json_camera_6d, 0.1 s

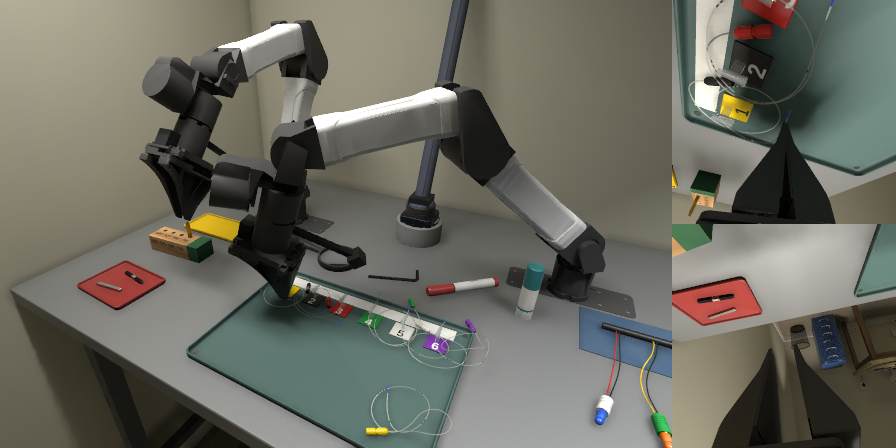R -262 -20 663, -31 94 -12, 86 22 -47, 19. L -84 115 626, -28 78 55, -29 48 -83, 0. Camera 422, -1 -89 -46
{"right": {"position": [-0.262, -0.020, 0.663], "rotation": [0.415, 0.246, 0.876, 0.855, 0.224, -0.467], "gripper": 0.019}, "left": {"position": [-0.084, 0.115, 0.626], "rotation": [0.915, 0.392, -0.093, -0.290, 0.480, -0.828], "gripper": 0.000}}

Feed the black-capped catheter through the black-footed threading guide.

{"right": {"position": [-0.262, -0.020, 0.662], "rotation": [0.416, 0.245, 0.876, 0.854, 0.225, -0.469], "gripper": 0.019}, "left": {"position": [-0.074, 0.120, 0.627], "rotation": [0.960, 0.264, 0.090, -0.055, 0.494, -0.868], "gripper": 0.000}}
